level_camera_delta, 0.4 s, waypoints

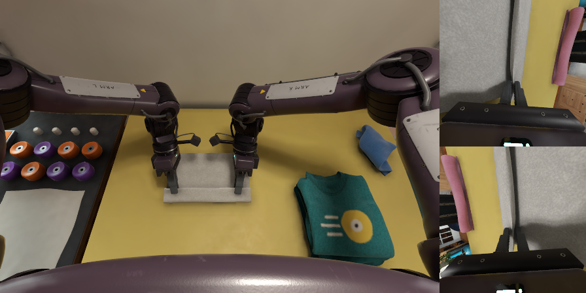R 56 607 251, -11 81 -57, 0 57 82, 14. L -138 606 250, 10 81 -57, 0 -58 -82, 6. Base. Head 0 56. Camera 1415, 0 83 55, 100 0 0

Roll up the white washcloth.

R499501499528500500508 L501501499528500500516 B500500500
